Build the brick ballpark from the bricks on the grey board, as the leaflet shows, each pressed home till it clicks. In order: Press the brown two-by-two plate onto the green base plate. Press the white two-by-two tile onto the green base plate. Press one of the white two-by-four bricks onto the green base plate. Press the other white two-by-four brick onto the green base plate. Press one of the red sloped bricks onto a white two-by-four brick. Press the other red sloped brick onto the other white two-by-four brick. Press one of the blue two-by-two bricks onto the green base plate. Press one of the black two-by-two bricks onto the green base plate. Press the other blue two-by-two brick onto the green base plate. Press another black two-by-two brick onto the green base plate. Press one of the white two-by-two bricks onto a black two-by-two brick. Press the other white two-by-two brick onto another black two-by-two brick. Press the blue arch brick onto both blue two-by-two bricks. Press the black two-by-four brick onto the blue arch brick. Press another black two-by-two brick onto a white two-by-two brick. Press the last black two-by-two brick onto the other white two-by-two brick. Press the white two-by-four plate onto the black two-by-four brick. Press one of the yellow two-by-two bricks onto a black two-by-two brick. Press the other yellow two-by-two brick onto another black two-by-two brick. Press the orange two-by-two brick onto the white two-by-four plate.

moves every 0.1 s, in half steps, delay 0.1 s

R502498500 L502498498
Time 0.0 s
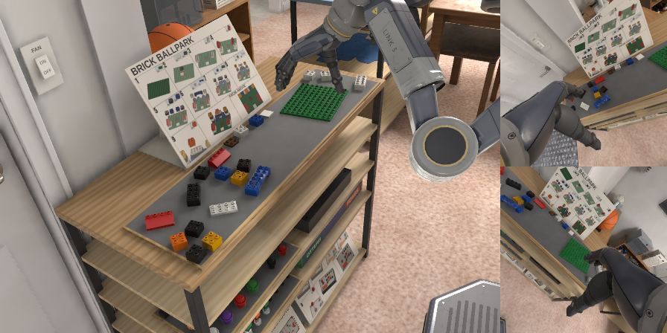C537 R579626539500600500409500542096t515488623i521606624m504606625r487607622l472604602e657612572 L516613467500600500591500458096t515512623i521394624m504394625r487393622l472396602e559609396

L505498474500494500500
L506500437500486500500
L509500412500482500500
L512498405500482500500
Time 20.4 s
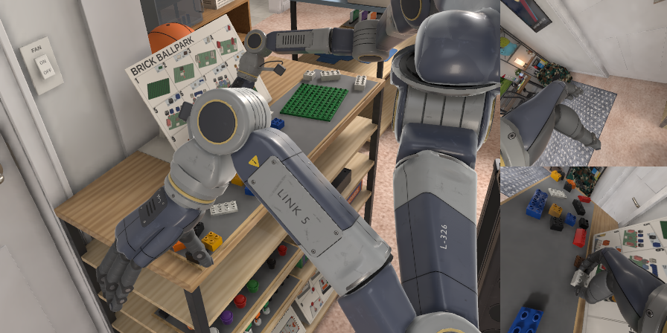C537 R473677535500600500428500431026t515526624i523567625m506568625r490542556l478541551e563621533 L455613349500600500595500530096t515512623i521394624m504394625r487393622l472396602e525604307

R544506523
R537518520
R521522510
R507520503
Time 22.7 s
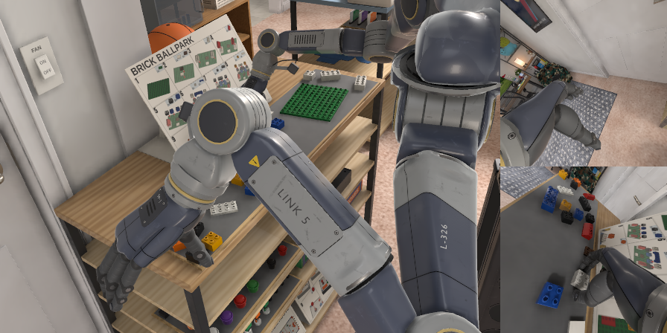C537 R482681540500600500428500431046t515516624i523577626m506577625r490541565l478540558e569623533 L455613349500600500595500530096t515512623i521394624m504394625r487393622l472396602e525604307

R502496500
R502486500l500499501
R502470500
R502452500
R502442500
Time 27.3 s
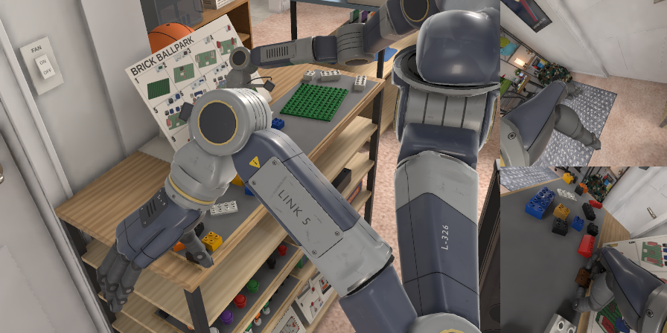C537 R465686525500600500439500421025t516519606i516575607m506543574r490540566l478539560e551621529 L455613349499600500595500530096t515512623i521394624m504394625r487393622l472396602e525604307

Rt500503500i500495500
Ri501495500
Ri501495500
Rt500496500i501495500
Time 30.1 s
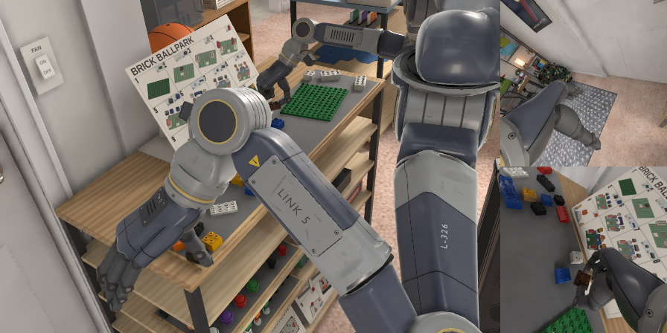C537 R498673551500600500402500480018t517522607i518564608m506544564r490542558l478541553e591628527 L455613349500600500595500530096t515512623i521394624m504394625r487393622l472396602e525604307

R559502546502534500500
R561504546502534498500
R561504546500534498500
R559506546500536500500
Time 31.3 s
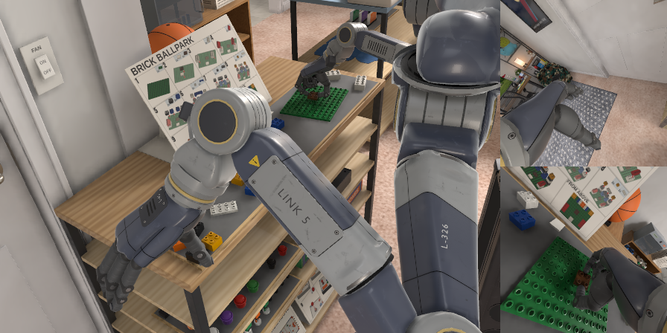C537 R528681574500600499411500546018t517522607i518564608m506544564r490542558l478541553e604638508 L455613349500600500595500530096t515512623i521394624m504394625r487393622l472396602e525604307

R502500500
hold
hold
R503504497502502500500e494508491
R507510494e487516480
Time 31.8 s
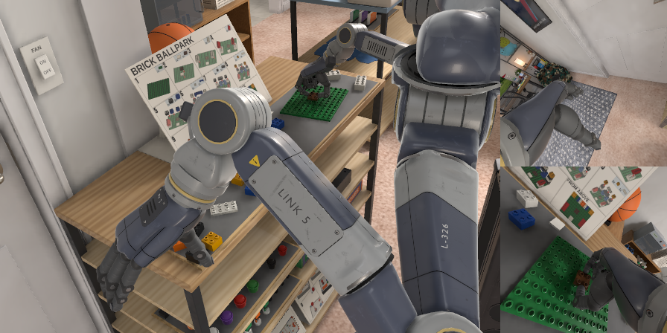C537 R529681575500600500411500546018t517522607i518564608m506544564r490542558l478541553e604638507 L455613349499600500595500530096t515512623i521394624m504394625r487393622l472396602e525604307

R507510496500502500500e486516483
R504506499e486510491
R502506500e486508493
Re488508492
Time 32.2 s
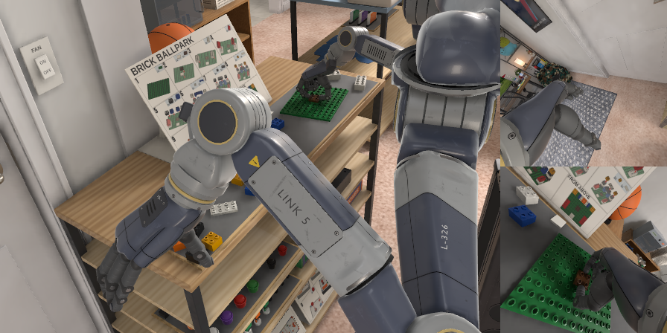C537 R529683574500600500412500548018t517522607i518564608m506544564r490542558l478541553e601641504 L455613349500600500595500530096t515512623i521394624m504394625r487393622l472396602e525604307

R502504500
hold
hold
Ri500496499
R500502500t500501500i500499500e490506494
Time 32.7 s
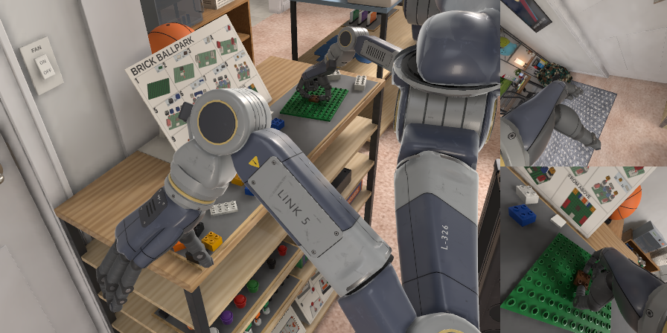C537 R529684574500600500412500548018t517522606i518564608m506544564r490542558l478541553e600642503 L455613349500600500595500530096t515512623i521394624m504394625r487393622l472396602e525604307

Rt500499500i500501500
Rt500497500i500502500
R502496500t500496500i500504500
R502488500t498496501i500505500e493504495
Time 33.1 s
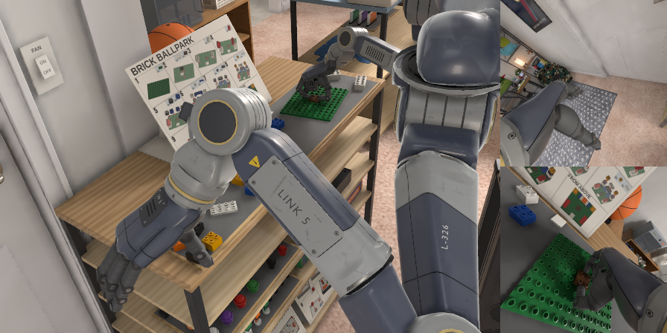C537 R529684574500600500412500548019t517521606i518565608m506544564r490542558l478541553e598643502 L455613349499600500595500530096t515512623i521394624m504394625r487393622l472396602e525604307

R508484498t500497500i499509499m500499504r500500502l500499502e488506492
R511484495t500501500m500499507l500499504e492506492
R508488498i499504500m500499507r500499506l500499503e497502495
Ri499501500m500500505
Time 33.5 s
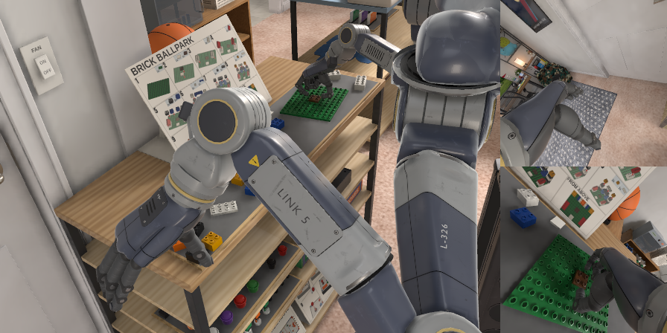C537 R530681574500600500412500548027t516517607i517574607m506543568r490542559l478540554e597644501 L455613349499600500595500530096t515512623i521394624m504394625r487393622l472396602e525604307

Rm500500503r500499505l501500502
Rr500500502
Rt500504500i500496500m500500501r500500502l501499503
Rt501512499i501488500
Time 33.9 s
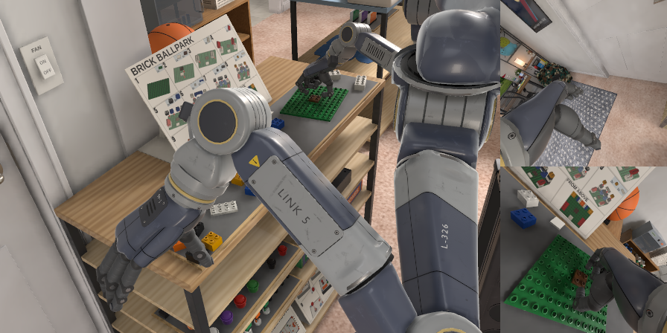C537 R530681574500600500412500548025t516519607i516575607m506543574r490540565l478540557e597644501 L455613349499600500595500530096t515512623i521394624m504394625r487393622l472396602e525604307

Re491504498
Rt501507500i501495500
hold
Rt500499499i501494498m500500499r500500499l500501499
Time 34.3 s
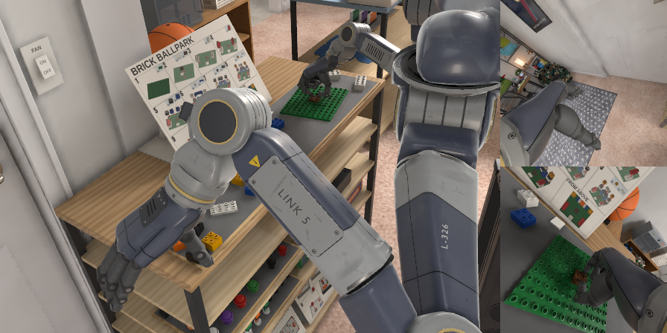C537 R530681574500600500412500547009t517530606i518564608m506543574r490541566l479539559e596645500 L455613349499600500595500530096t515512623i521394624m504394625r487393622l472396602e525604307

Rt500496500i500497500m500500501r501500500l500501500
Rt500502500m500500501l500500501
hold
Rt500504500
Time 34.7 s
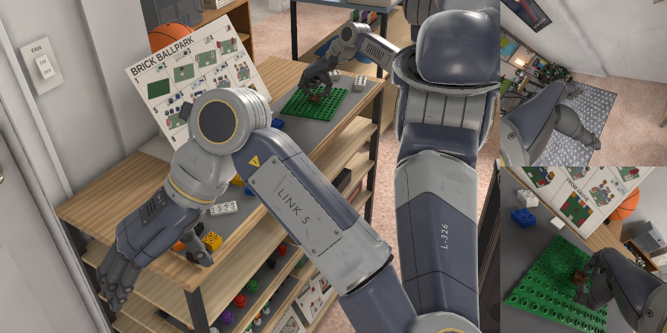C537 R530681574500600500412500548009t517529606i518561608m506543574r491540566l478539559e596645500 L455613349499600500595500530096t515512623i521394624m504394625r487393622l472396602e525604307

Rt501507496i502491496m500501498r499500498l500500499
Rt500501500i500499500m500501500r499500500l501500500
Rt500503499i500496499m500500499r500500499l501500499
Rt500498502i499504502m500500501r500500501l501500500
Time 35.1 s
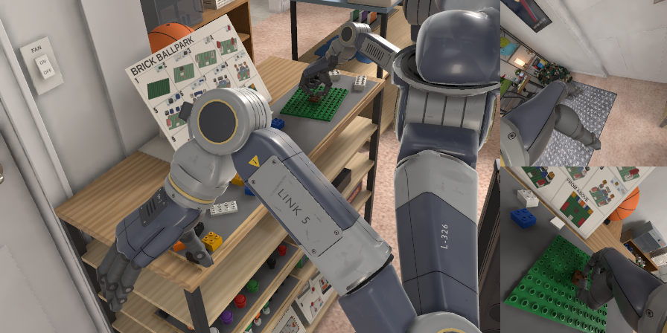C537 R530681574500600500412500548000t518535604i519557606m506544573r490540565l479539559e596645500 L455613349499600500595500530096t515512623i521394624m504394625r487393622l472396602e525604307

Rt500498501e491504496
hold
R502500500e487506495
Re486506493
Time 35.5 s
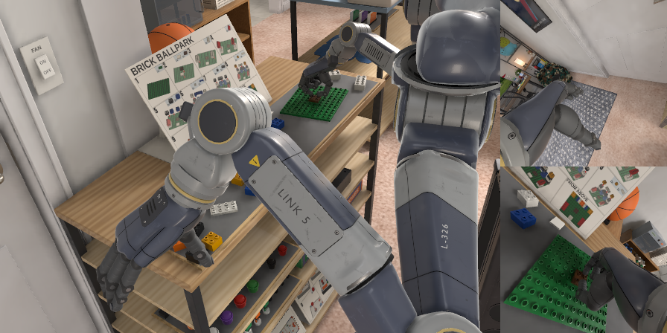C537 R530681574500600500412500548004t518533606i518560608m506544574r490540566l479539559e595645500 L455613349499600500595500530096t515512623i521394624m504394625r487393622l472396602e525604307

hold
R502500500e491504496
Re487506495
R502502500
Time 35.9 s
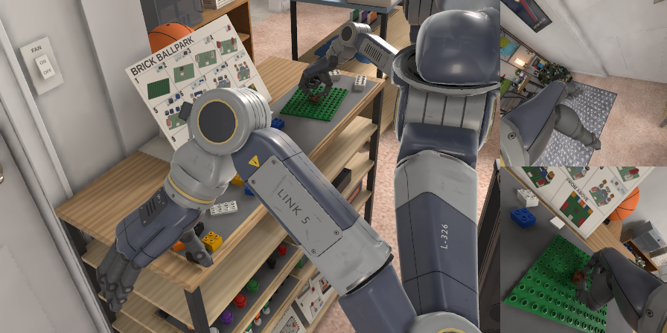C537 R531681574500600500412500548005t518533606i518561608m506544574r490540566l479539559e592646499 L455613349499600500595500530096t515512623i521394624m504394625r487393622l472396602e525604307

R502504500e491504496
R502506500e488504492
R502508500e488504492
R502512500e490504494
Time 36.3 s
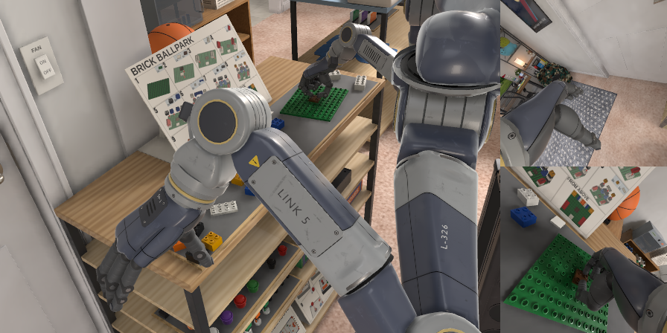C537 R531681574500600500412500548005t518533606i518560608m506544574r490540566l479539559e590647498 L455613349499600500595500530096t515512623i521394624m504394625r487393622l472396602e525604307

R502516498e490504492
R502522498i500501501e490504490
R502526498e490504492
Rt500499502i499501502e492504493
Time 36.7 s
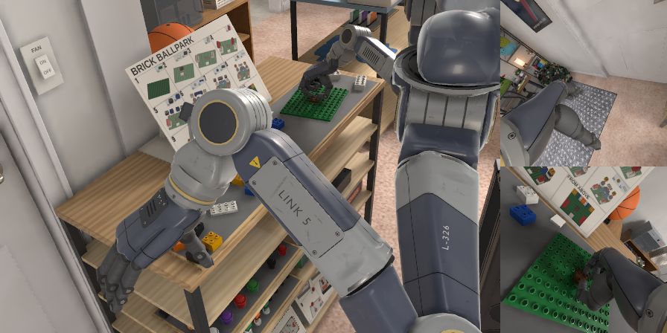C537 R531683574500600501412499548004t518534605i518561607m506544574r490540566l479539559e588648496 L455613348499600500595500530096t515512623i521394624m504394625r487393622l472396602e525604307

hold
Rt500498503
Rt500498504i499502503
R502518498t500492505i498507503
R502500498t499482503i497518502
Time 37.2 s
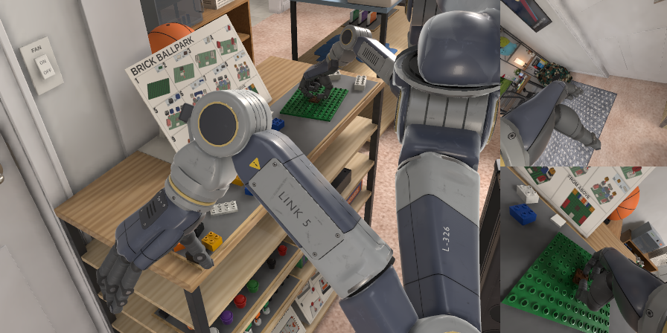C537 R531683574499600502412499548004t517534605i518561606m506544574r490540566l479539559e587648496 L455613348499600500595500530096t515512623i521394624m504394625r487393622l472396602e525604307

R500482498498498498500t497477504i496524501
R494470499500486500500t498483500i498517499
R487468495500474500500t499496499i500503499
R479476490500468500500t501502499i501496500
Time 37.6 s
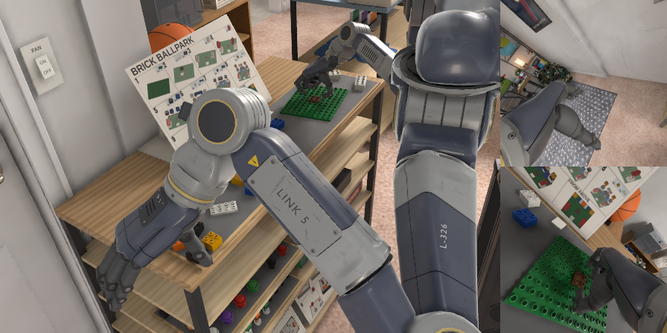C537 R530680574500600500410500544035t515513608i515582608m506544574r490540566l479539559e587648498 L455613349500600500595500530096t515512623i521394624m504394625r487393622l472396602e525604307

R473484490500466500500t501503499
R471490488500464500500i500497500
R469494489500464500500
R469494489498464500500
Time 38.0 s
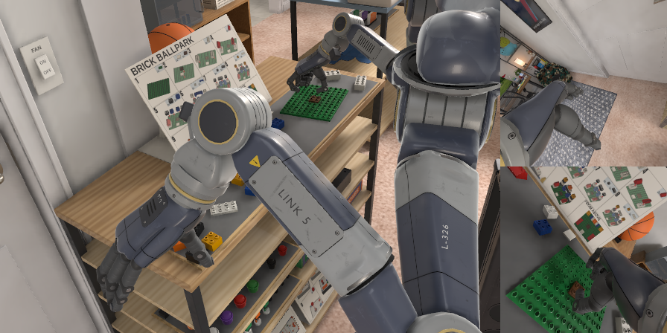C537 R524676571501600501402500519031t516515607i516578608m506544574r490540566l479539559e588644506 L455613349499600500595501530096t515512623i521394624m504394625r487393622l472396602e525604307

R469494489498464500500
R471496488500464500500
R471496488500464500500e492478537
R469496489500466502500e488476538
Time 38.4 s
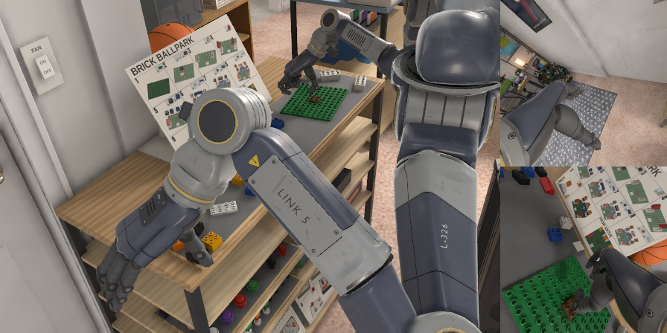C537 R517675569501600500400501492030t516516607i516578608m506544574r490540566l479539559e585640514 L455613349499600500595500530096t515512623i521394624m504394625r487393622l472396602e525604307

R469496489500466502500
R468498487500464500500
R469498489500464500500
R469498489500464500500
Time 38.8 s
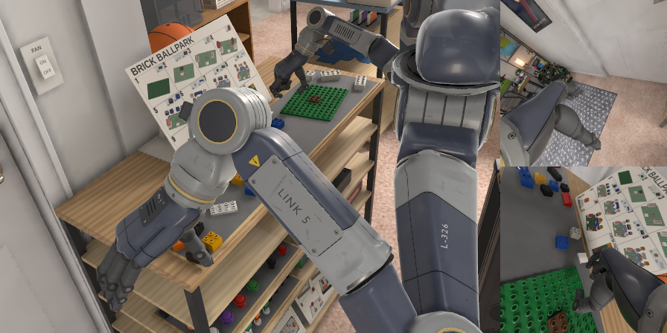C537 R509675566500600501406501465030t516516607i516578608m506544574r490540566l479539559e582635522 L455613349499600500595501530096t515512623i521394624m504394625r487393622l472396602e525604307

R471498488500464500500
R471500488498464500500
R468500487498464500500
R468500487500466500500
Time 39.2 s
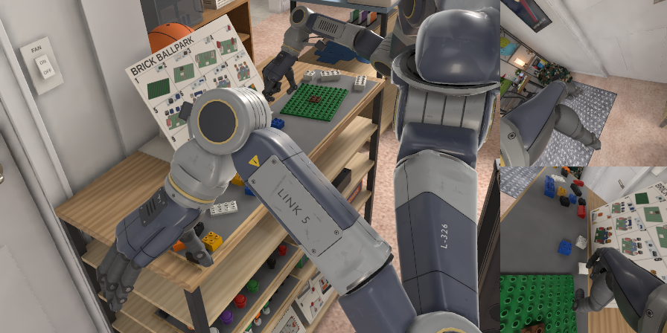C537 R502675564500600500419500441030t516516607i516578608m506544574r490540566l479539559e574629528 L455613349499600500595500530096t515512623i521394624m504394625r487393622l472396602e525604307

R469500489500466500500
R469502489500464500500
R471504488500464500500
R479510490500474500500
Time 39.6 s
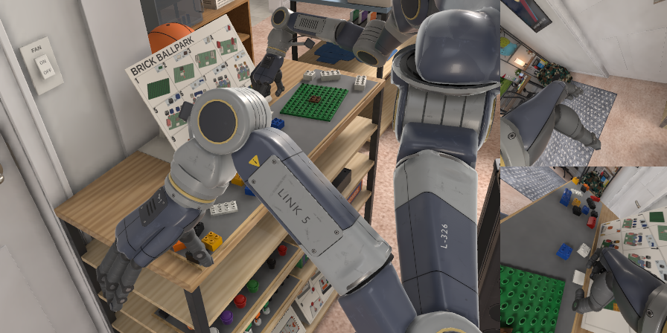C537 R495675561500600500438500421030t516516607i516578608m506544574r490540566l479539559e563622533 L455613349499600500595501530096t515512623i521394624m504394625r487393622l472396602e525604307

R488514494500484500500
hold
R500502500
hold
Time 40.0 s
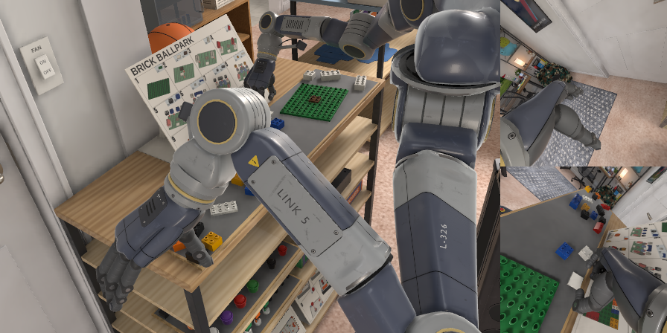C537 R491677560501600500450500413030t516516607i516578608m506544574r490540566l479539559e556618534 L455613349500600500595500530096t515512623i521394624m504394625r487393622l472396602e525604307

hold
R503508497500498502500
R503520497
R502526500
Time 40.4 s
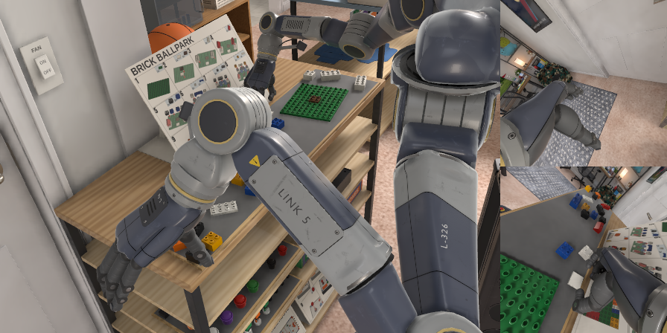C537 R491678560500600500450500413030t516516607i516578608m506544574r490540566l479539559e556618533 L455613349499600500595500530096t515512623i521394624m504394625r487393622l472396602e525604307

R502528500
R502524500
R502520500
R502512500
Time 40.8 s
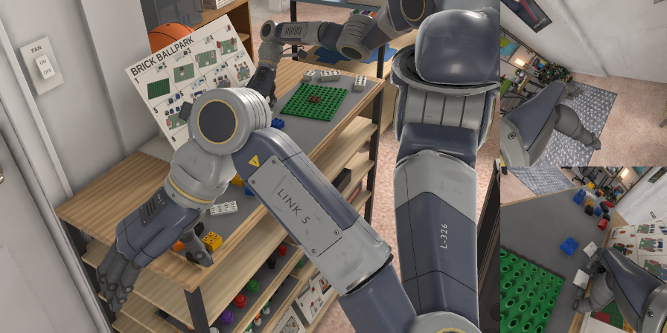C537 R491684560500600500450500413030t516516607i516578608m506544574r490540566l479539559e554618533 L455613349500600500595500530096t515512623i521394624m504394625r487393622l472396602e525604307

R502506500
hold
hold
hold
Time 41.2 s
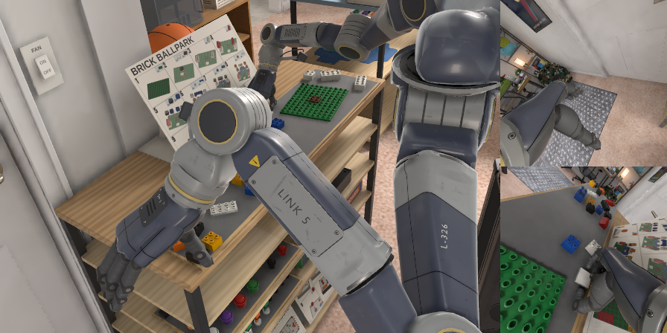C537 R491686560500600500450500413030t516516607i516578608m506544574r490540566l479539559e552618532 L455613349499600500595500530096t515512623i521394624m504394625r487393622l472396602e525604307

Rt500503499i501496500
Rt500505499i500495500
Rt500505500
Rt501504500i501495500
Ri501495500
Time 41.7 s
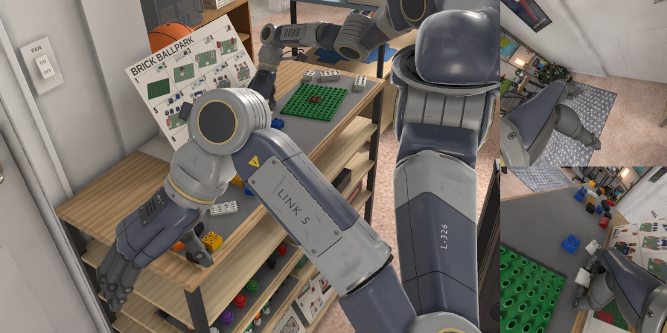C537 R491686560500600500450500413023t516520606i516574608m506544574r490540566l479539559e552618532 L455613349500600500595500530096t515512623i521394624m504394625r487393622l472396602e525604307

Rt500502500i500495500
Ri500495500
Rt500503500i500495500
Rt501503500i501495500
